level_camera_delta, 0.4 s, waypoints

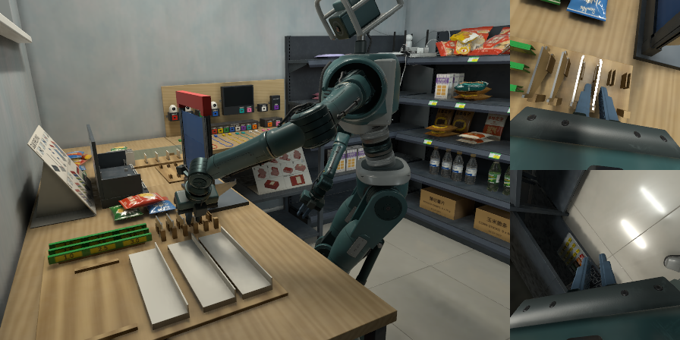R 200 717 1635, -47 84 27, 86 50 -5, 17. L -196 431 978, -25 82 52, 89 0 45, 15. Base. Camera 1274, -1 28 96, 100 4 0

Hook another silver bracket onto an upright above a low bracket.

L500500500500500500485 B500500500
